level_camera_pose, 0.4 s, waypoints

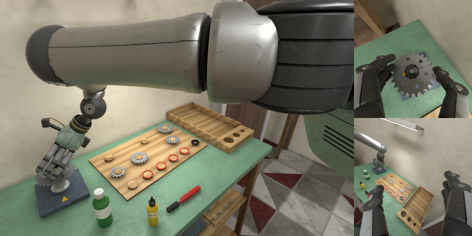R 351 66 749, -92 28 28, 19 -31 93, 126, tips 0 -75 145, 23 74 147, 0 74 147, -23 74 147. L -394 463 518, -61 75 -26, -23 14 96, 83, tips 0 55 145, 23 -45 147, 0 -46 147, -23 -56 146. Base. Camera 603, 1 49 87, 100 -2 0
R588516437408528528519469593126t500500500i500500500m500500500r500500500 L401616380439575474477514596083t500500500i500500500m500500500r500500500 B500500500

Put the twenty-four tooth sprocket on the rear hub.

R588517437408528528519469593126 L402616380430565471475516595068t500492501r500510501
